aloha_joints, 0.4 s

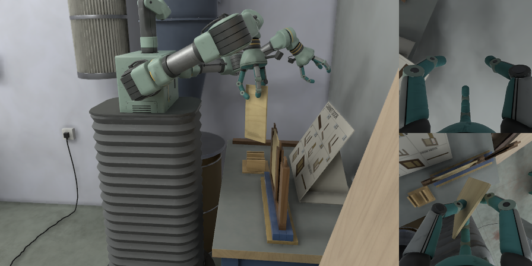R joints 116 28 -89 112 -123 135 -6, 430 -144 379, 12 -24 -96, -78 -62 6, 30, tips 0 -5 145, 26 17 146, -29 16 147. L joints 85 36 -56 78 75 -104 -49, 737 334 387, 71 19 -68, 17 89 42, 82, tips 0 49 147, 42 -25 147, -42 -25 147. Torso joints 368. Base. Camera 382 -1265 600, -13 94 -31, 99 13 -2
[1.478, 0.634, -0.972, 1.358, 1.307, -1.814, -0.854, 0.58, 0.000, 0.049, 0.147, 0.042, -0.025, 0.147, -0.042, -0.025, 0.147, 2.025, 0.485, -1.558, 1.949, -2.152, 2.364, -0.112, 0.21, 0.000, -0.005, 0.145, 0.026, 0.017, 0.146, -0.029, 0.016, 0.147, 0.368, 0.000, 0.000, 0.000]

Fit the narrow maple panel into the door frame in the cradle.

[1.479, 0.633, -0.972, 1.357, 1.307, -1.814, -0.854, 0.58, 0.000, 0.049, 0.147, 0.042, -0.025, 0.147, -0.042, -0.025, 0.147, 2.166, 0.633, -1.698, 1.742, -2.180, 2.431, -0.186, 0.11, 0.000, 0.004, 0.140, 0.025, 0.008, 0.145, -0.027, 0.008, 0.145, 0.368, 0.000, 0.000, 0.000]
